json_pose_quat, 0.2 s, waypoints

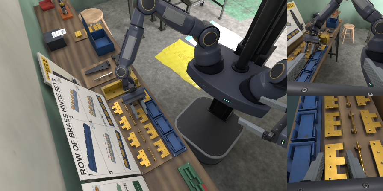R 536 -198 23, 23 72 -65, 95 -30 1, 40. L 383 174 301, -8 -95 -29, -99 9 -4, 110. Base. Camera 809 158 824, -37 -44 -82, -71 71 -6
{"right": {"position": [0.536, -0.198, 0.023], "rotation": [0.245, -0.731, -0.538, -0.340], "gripper": 0.040}, "left": {"position": [0.383, 0.174, 0.301], "rotation": [0.430, 0.531, -0.602, 0.413], "gripper": 0.110}, "base": [0.000, 0.000, 0.000]}

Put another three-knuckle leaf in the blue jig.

{"right": {"position": [0.535, -0.198, 0.031], "rotation": [0.244, -0.731, -0.539, -0.340], "gripper": 0.036}, "left": {"rotation": [0.430, 0.531, -0.602, 0.414]}}
